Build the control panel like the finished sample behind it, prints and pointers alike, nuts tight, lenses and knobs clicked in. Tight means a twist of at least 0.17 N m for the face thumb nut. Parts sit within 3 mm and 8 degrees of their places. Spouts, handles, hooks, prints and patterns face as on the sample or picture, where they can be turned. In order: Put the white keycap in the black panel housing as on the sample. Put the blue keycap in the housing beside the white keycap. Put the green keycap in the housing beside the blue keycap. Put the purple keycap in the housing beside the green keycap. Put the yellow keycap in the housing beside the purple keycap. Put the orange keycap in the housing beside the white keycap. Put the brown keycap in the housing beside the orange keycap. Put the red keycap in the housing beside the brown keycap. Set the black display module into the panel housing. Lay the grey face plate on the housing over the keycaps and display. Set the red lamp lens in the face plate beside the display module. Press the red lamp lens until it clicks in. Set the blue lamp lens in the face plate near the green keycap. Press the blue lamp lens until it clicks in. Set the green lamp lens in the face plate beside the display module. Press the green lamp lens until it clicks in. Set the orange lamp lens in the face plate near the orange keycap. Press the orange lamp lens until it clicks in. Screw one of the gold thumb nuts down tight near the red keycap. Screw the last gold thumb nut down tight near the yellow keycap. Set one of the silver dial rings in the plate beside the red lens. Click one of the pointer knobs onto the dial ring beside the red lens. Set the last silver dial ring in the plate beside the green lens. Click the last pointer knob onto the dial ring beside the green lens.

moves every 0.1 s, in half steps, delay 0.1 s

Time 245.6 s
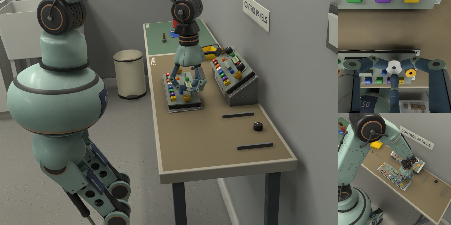C525 R510623545500600500457500410028t500477633i519511632m480511632e465488565

R500510500
R500510500i494492495
R500510500
R500510500
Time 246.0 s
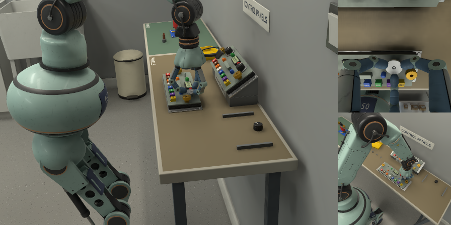C525 R510625546500600500457500410029t500477633i520509632m480511632e466490564

R500510500
R500510500
R500508500i491496495m508494495
R500506500
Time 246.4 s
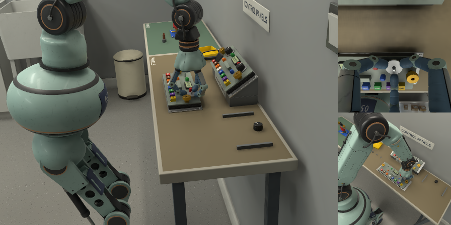C525 R510627546500600500457500410029t500477633i521508632m480511632e468491564

R500504500
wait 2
Rt500504498i495498498m505497497
Rt500501500i499500500m501500500
Rt500498500i502501500m498501500
Rt500496500i504502500m496502500
R500494500t500490501i509506500m491505500
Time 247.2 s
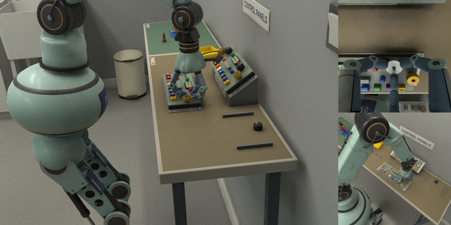C525 R510628546500600500457500410032t500476633i521509632m478511633e468491564

R500480498t500491501i508506501m492505501
R505460493500494500500t500494501i505506501m495504501
R511442484500484500500
R527444465500464500500
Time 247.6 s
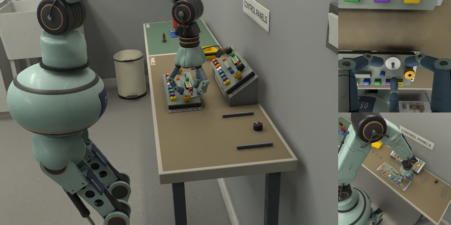C525 R511620544500600500462500408049t500467634i528515633m471516634e464487565

R543458445500446500500
R559480430500430502500
R566494421500420502500
R567500417500416500500
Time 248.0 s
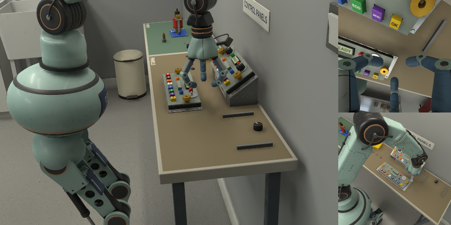C525 R522614530499600500511501401050t500467634i529516633m471516634e467492559

R568500415500416498500
R565500417498416498500
R568504415498414500500
R567514419498416500500
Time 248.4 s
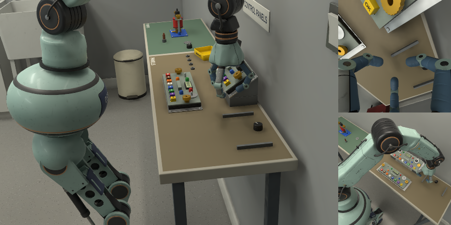C525 R537614512499600500568501426050t500467634i529516633m471516634e476504549

R564526421500418500500
R557538430500428498500
R546544444498444498500
R529534465498464498500
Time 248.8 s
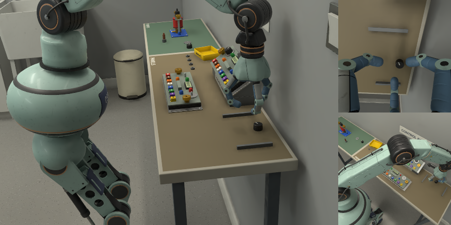C525 R550622496499600501596501471050t500467634i529516633m471516634e484522539

R515518485498482498500
R505506493498492498500
hold
R500502500
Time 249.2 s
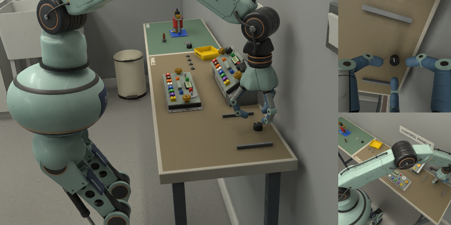C525 R552624494500600500598500480050t500467634i529516633m471516634e485526537

hold
Rt500506499i495498499m504498499
R500508502
R500518500m504498499
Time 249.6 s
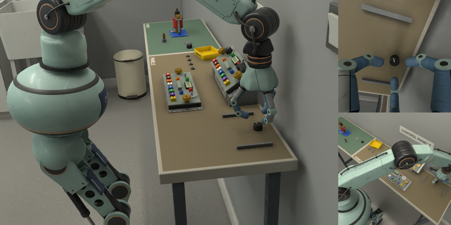C525 R552625494500600500598500480043t500471633i526515633m474515633e485526537

R500526500500498500500i496497500m505497500
R500528500t500508500i496497500m505498500
R500522502t500506500i496497500m505498500
R500516500i496498500m505497500
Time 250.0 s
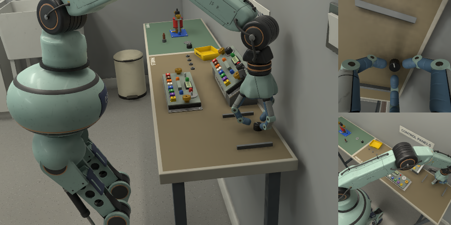C525 R552630494500600500598500480031t500478633i521512633m479512633e486529537

Rt500502500i496498500m505497500
R500502500t500502500i496498500m504497500
Rt500503500i496498500m505497500
Rt500504500i496498500m505497500
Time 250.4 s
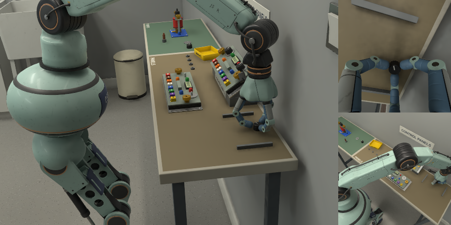C525 R552631494500600500598500480022t500480633i517510633m484509633e487529537

Rt500504500i496498500m502499500
Rt500501498i497499498m503499497
Rt500503497i494497496m506497495
Rt500505495i491494493m510494493
Rm509495494
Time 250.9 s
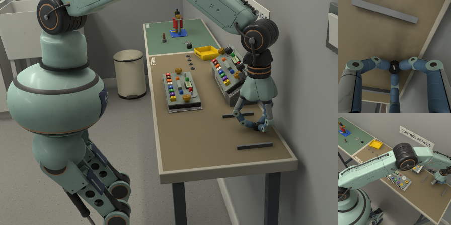C525 R552631494500600500598500480019t500481632i515509632m485508632e487529537

hold
R500496500i492496495
R500490500m507496495
R500482500
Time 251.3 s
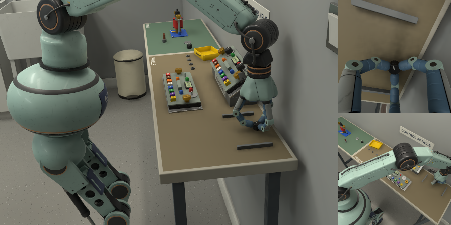C525 R552631494500600500598500480018t500481632i515508632m486508632e486529537

R500478500
R500480500
R500484500
R500490500
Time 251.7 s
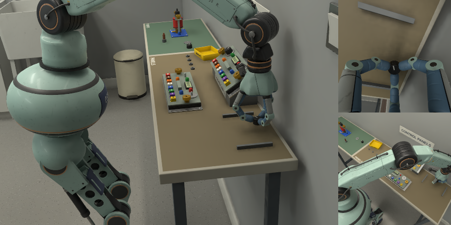C525 R552627494500600500598500480019t500482632i515509632m486508632e486527537

hold
hold
hold
R497492504500504502500
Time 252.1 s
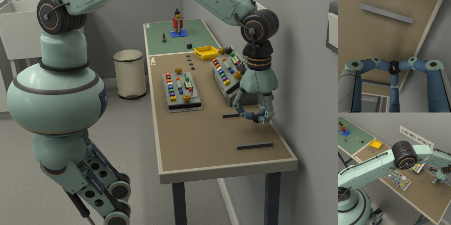C525 R552626494500600500598500480019t500482632i515509632m486508632e486526537

R492480511500510502500
R481464525500528500500
R468454540500546500500
R454462558500562500500
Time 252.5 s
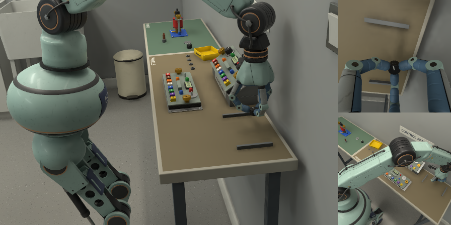C525 R547619500500600500592500461019t500482632i515509632m486508632e482517541

R446480569500574500500
R441492572500582500500
R441498572502582500500t500505498i492495495
R441500572502582500500
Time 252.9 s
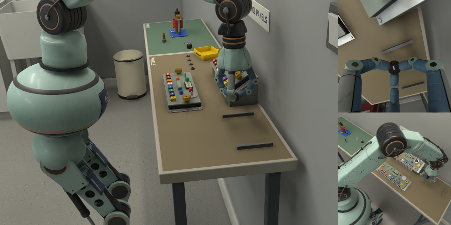C525 R535616515500600500555500417018t500482632i515509632m486508632e475502551

R443500570502582500500
R443500574502582500500
R441500574502582502500
R441500572500582502500
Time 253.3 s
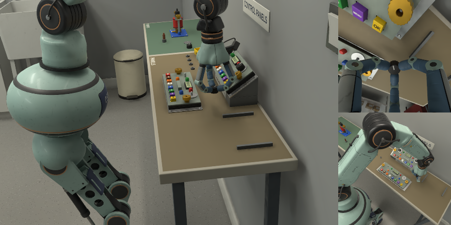C525 R522616531500600500497500400019t500481632i515508632m486508632e468492559

R443502570500580500500
R451512562502570500500
R460522547502556500500
R476524530502536500500
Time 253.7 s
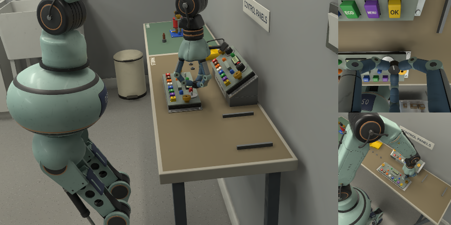C525 R511619544500600500448500415019t500481632i515508632m486508632e463487565

R489518516500518500500i492495494m507495496
hold
hold
hold
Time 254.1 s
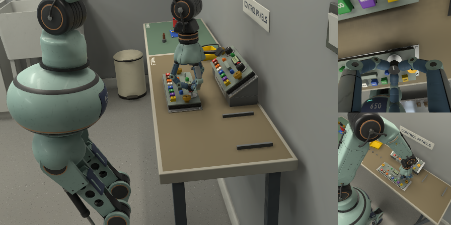C525 R509621546500600500441500419018t500481632i515508631m486507632e464487566

R500502500502502500500
R500508500
R500510498500502500500
R498510498
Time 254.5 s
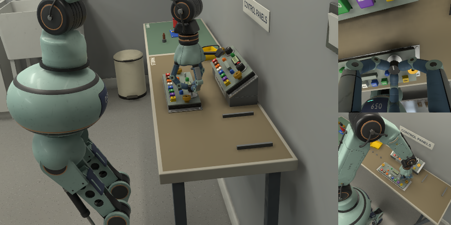C525 R510622546500600500440500420018t500481632i515508631m486507632e465488565

R498510500
R500508500
R502508500
R500508500
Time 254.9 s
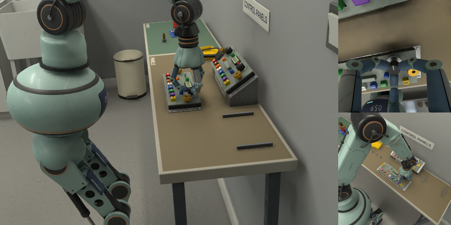C525 R509624546500600500440500420018t500481632i515508631m486507632e466489565

R500508500t500506496i493495496
hold
hold
hold
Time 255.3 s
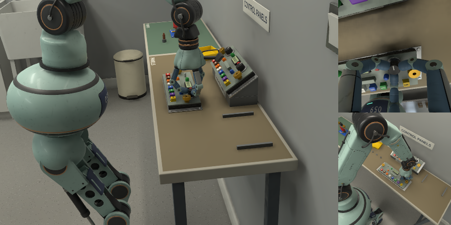C525 R509625546500600500440500420018t500481632i515508631m486507632e466489564

Rt500511493i485491489m515492489
R500502500t500519487i477486479m523487479
R500508500t500522483i474484473m527485473
R500514500
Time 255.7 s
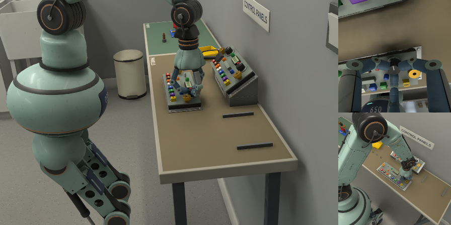C525 R509625546500600500440500420018t500482631i515508631m486507632e467490564

R500520500i474484474
R500524500
Ri473485474m528485472
R500522498
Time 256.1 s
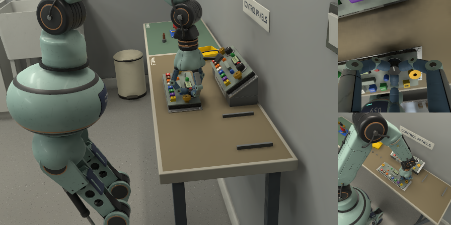C525 R509626546500600500440500420018t500482631i515509630m485508631e467490564

R500518498
R500512498
R500506498
R500504498
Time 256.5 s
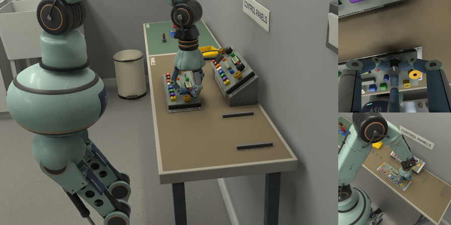C525 R509626546500600500440500420018t500482631i515509631m485508631e467490564

R500502498
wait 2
Rt500512493i484491489m517491488
Rt500500499i499500500m501500500
Rt500498500i501501500m499501500
Rt500496500i503502500m497502500
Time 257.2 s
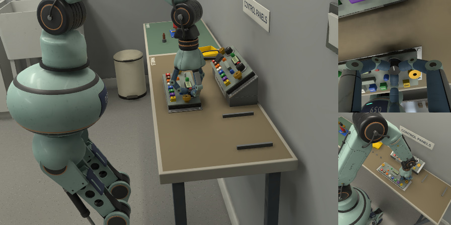C525 R509626546500600500440500420019t500481631i515509631m485508632e467490564

R500494500t500490501i509505500m490506500
R499482504t500484502i515508502m485510501
R500468518t500489502i512506502m488508502
R502464539500498500500i506503502m494504502
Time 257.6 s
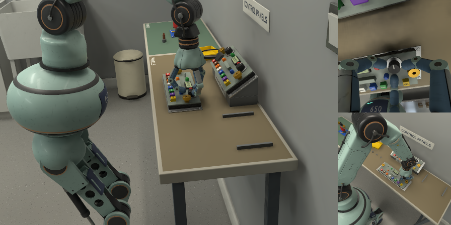C525 R509623546500600500440500420044t500469633i525515632m474515632e464488566

R502474572500494502500t500500501
R502490602500492502500
R504498625500490500500t500501500
R504500635500488500500
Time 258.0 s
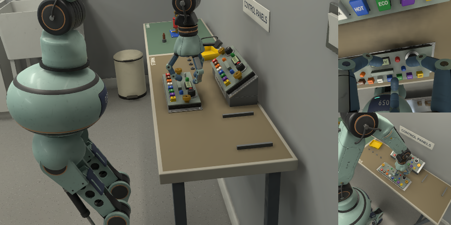C525 R510619564499600499443499418050t500467634i529516634m471517634e461484576

R503500639502488500500
R503500639502488500500
R503500639502488500500
R503502639502490498500
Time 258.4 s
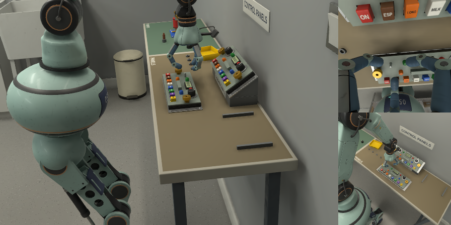C525 R510618593499600499451498413050t500467634i528516634m471517634e462485588

R503502639502490498500
R503500639502488500500
R506500638502488500500
R506502638504490501500
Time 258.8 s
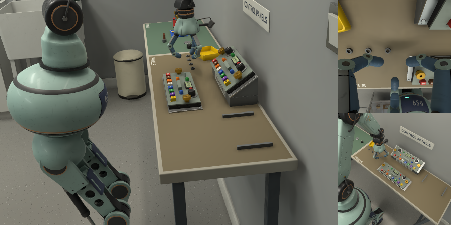C525 R511618623500600498459499409050t500467634i528516634m471517634e463488602

R503502639504490501500
R503500639502488500500
R505500640502488500500
R505500640502488500500
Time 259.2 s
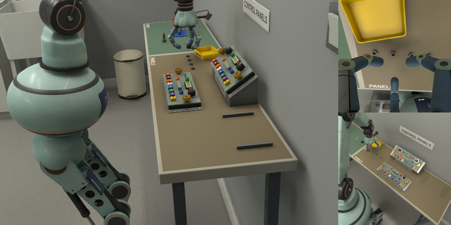C525 R511618653500600499467499406050t500467634i528516634m471517634e465495616

R503502639502488500500
R504502637502490498500
R503504639502490498500
R505510631502490500500
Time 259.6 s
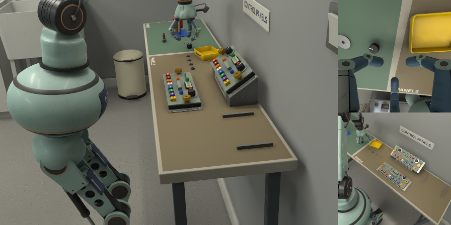C525 R512619684500600499474499403050t500467634i528516634m471517634e466508632

R504524615502490500500
R504536593502492498500
R503532560502494498500
R503520527
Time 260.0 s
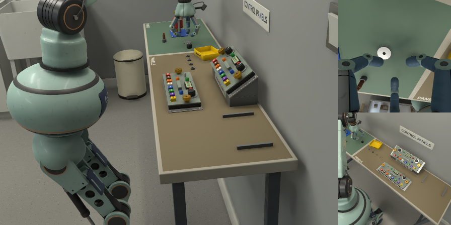C525 R512624707500600499481499402050t500467634i528516634m471517634e467523645

R500508508
hold
R500500500500500500500
hold
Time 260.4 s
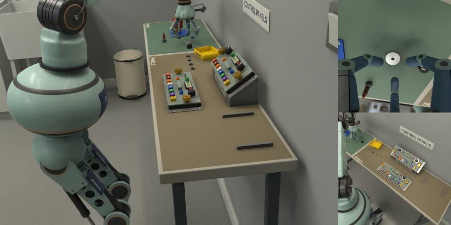C525 R512626709500600500482500402050t500467634i528516634m471517634e467525645

hold
R504510503500502500500
R505520505
R507528507500504500500
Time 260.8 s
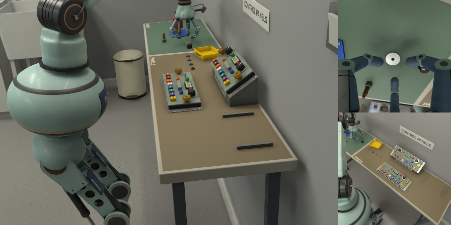C525 R513627709500600500481499402050t500467634i528516634m471517634e468527646

R505528507
R501524504
R500516500
R500508500
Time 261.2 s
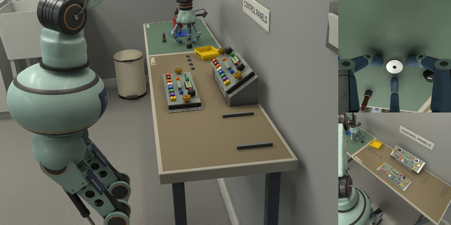C525 R513632710500600500480500402050t500467634i528516634m471517634e469531648

hold
hold
Rt500504499i496498499m505497499
R500504500
Rt500504499
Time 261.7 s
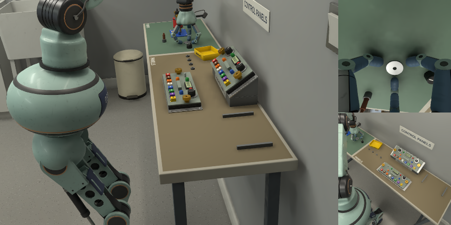C525 R513633710500600500480500402046t500469633i527516633m473516633e469531648

Ri495497500m505497500
hold
Rt500503500i496497500m504498500
Rt500506500i496497500m504498500
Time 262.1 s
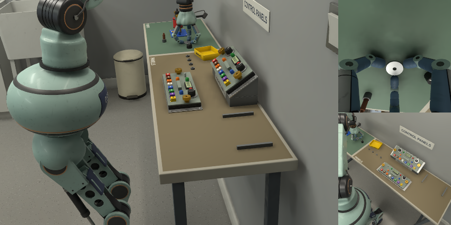C525 R513633710500600500480500402036t500472633i522513633m478512633e469531648

Rt500505500i496498500m504498500
Rt500504500i496498500m504498500
Rt500499499i498499499m502499499
Rt500502498i495497497m505497497
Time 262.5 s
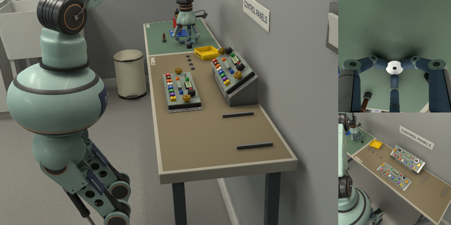C525 R513633710500600500480500402030t500476632i519511633m481511633e469531648

hold
R500498500
R500494500i496498498m504498498
R500488500
R500480500i495498497m505498497
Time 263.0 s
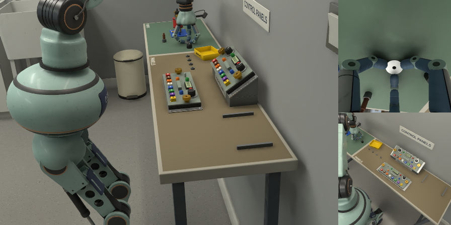C525 R513632710500600500480500402029t500476632i519510632m481510632e468530647

R500478500t500503498i494497497m506497497
R500480500t500504498i494497496m507497496
R500488500i493496496
Rt500505497i492496495m508496495
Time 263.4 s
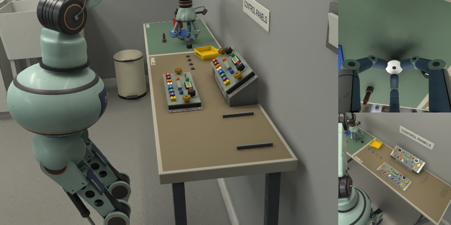C525 R513628710500600500480500402029t500476632i519510632m481510632e468528647

Rt500506497m509496495
R502500500
Ri492495495
hold
R499494496
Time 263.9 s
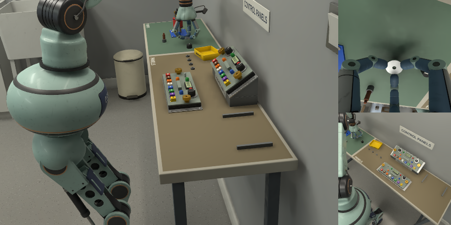C525 R514628710500600500480500402029t500476632i519510632m481510632e468528647

R498486489
R498472469
R497454440
R495452409
